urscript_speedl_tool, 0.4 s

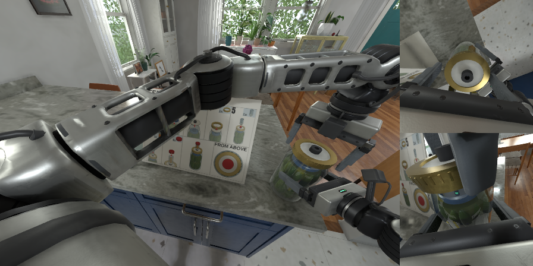R 307 360 238, -23 34 91, 97 0 25, 103. L 305 268 242, 0 100 0, 62 0 -79, 110. Base. Head 31 40. Camera 460, 0 64 76, 100 0 0

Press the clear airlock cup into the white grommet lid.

speedl(in_tool([0.000, 0.000, 0.000, 0.00, 0.00, 0.00]), a=5) # right
rq_move(39) # right
speedl(in_tool([0.000, 0.000, -0.028, 0.00, 0.00, 0.00]), a=5) # left
rq_move(0) # left
set_base([0.000, 0.000, 0.000])
set_head([0.00, 0.00])
